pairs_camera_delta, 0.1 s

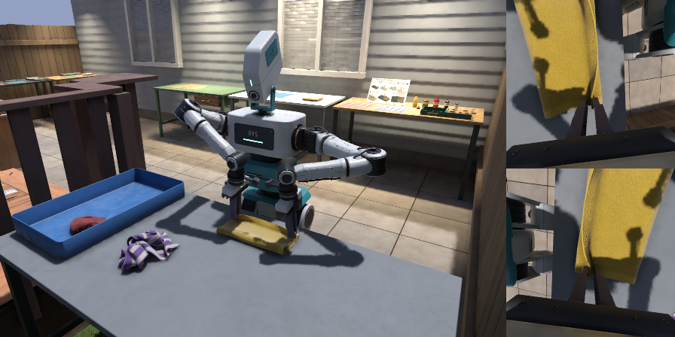R -75 194 1415, -5 85 52, -53 42 -74, 16. L 149 243 1284, 14 87 47, 51 -47 72, 16. Base. Camera 739, -1 -93 -37

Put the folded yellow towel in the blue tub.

R: position x=+1 y=-1 z=+0 rotation rx=+0.0 ry=+0.0 rz=-0.1 grip=+40 | L: position x=+1 y=-1 z=+0 grip=+40 | base forward=+0 left=+0 turn_left=+0.0
